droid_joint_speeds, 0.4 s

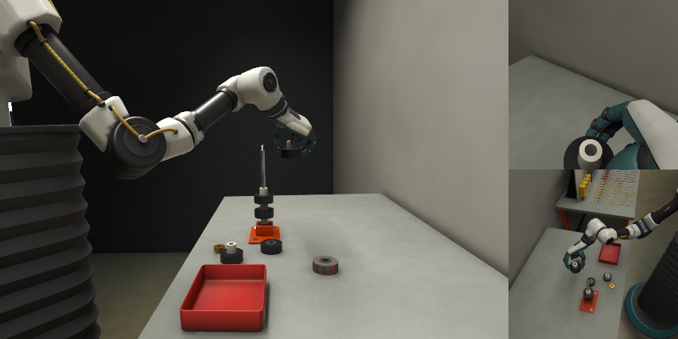R joints 22 23 96 18 -72 51, 586 -352 264, 32 39 -86, 78 -62 0, 51, tips 15 14 124, 24 80 125, 6 80 125, -10 43 56, -22 42 50. Torso joints 462. Base. Camera -146 -886 344, 73 67 -14, 67 -74 -3

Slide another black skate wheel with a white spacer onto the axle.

[0.14, -0.42, 0.26, -0.40, -0.41, -0.02, 0.62, 0.000, 0.000, 0.000, 0.000, 0.000, 0.000, 0.000, 0.000, 0.000, 0.000, 0.000, 0.000, 0.000, 0.000, 0.000, 0.000, 0.000, 0.000, 0.000]
